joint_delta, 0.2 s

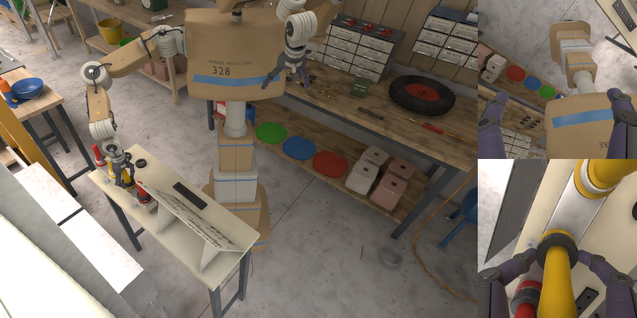R joints 63 64 -99 81 -55 -6 -56, 318 -495 960, 0 0 -100, -95 31 0, 49, tips 0 -33 145, 0 32 146. L joints 152 7 -125 93 -73 74 -108, 291 154 1422, -27 1 -96, 0 -100 -1, 126, tips 0 75 146, 0 -74 147. Torso joints 744. Base. Camera 1129 -61 1962, -68 5 -73, 5 100 2

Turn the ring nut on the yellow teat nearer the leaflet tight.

R469499552488476492748485t500523493i500467489 L500500501501500500501500 B500500500
